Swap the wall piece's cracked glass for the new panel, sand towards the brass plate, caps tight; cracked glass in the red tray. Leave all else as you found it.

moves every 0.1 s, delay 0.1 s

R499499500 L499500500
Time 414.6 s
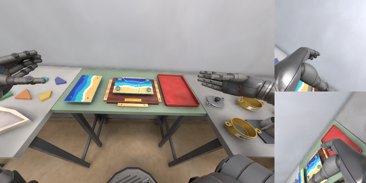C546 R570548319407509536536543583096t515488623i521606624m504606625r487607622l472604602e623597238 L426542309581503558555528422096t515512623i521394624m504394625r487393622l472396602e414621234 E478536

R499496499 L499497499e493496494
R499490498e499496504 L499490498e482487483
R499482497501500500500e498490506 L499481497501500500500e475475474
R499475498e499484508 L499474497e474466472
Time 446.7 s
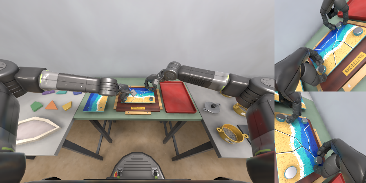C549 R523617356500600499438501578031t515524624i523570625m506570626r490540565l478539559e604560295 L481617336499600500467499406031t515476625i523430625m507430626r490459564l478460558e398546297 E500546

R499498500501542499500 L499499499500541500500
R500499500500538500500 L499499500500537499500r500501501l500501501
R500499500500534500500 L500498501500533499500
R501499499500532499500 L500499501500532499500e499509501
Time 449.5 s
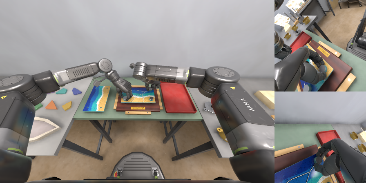C550 R524617356500600500580500560020t515528625i523564625m506563626r490540566l479539560e574559308 L481617336500600500406500535020t515472625i524437626m507437626r490460566l478461560e401560299 E500546

R500500499500467500500t500507498m500497498l500500499 L500499499500467500500t502483495i499506497m499508496r500500497
R500499499500456501500t501514496i499495498m500493497r500500497l500500497 L500499499500455500500t502483495i499507497l501499497e477484484
R501498498500455501500t501512497i499496499m500494498 L501498499501455499500r500500497
R501498499500460501500t500508498i500497499r500500497 L501498499500461499500t502484495i498509497m500508497r500500497l500500498
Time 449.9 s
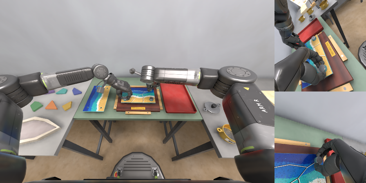C550 R523617356500600500545500590018t516530624i523563625m506564625r490540564l479539558e583557306 L480617336499600500401499488017t515469624i524437625m506438625r490460563l479460557e394557294 E500546

R501498499500464500500t499509498i500496499r500500497l501501498 L501498499500465499500l500500498e496478496
R501498500500465500500t499511497i499495498m499493497l501501498 L501498499500465500500i498508498m500507497r500500497l500500498
R501498499500465501500t499513496i499494498m499492497r500500497l501501498 L501498499500464500500l500499498
R501498499500465501500t499512497i499495499m500493498r500500497l500500498 L501499499500463500500
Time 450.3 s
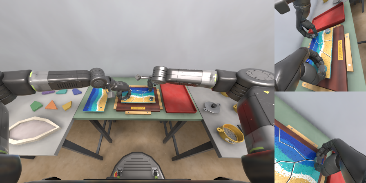C550 R523617356501600499496501600018t516530624i524562625m506563625r490540561l479540555e595556300 L480617336500600500417500444017t514470624i524437625m506439625r490460560l479460555e391549292 E500546

R501498499501463501500t499515496i499494498m500493497l500500498 L501498499500462500500r500499497l500499498
R501498499500461501500t499516495i499493498m500492497r500501497l500500498 L501498500500460500500e513505511
R501499500500459501500t499514496i499494498l500501498 L501498500500458500500
R501498500500459501500t500515495 L501498500500458500500t504483495r500499499l500499498
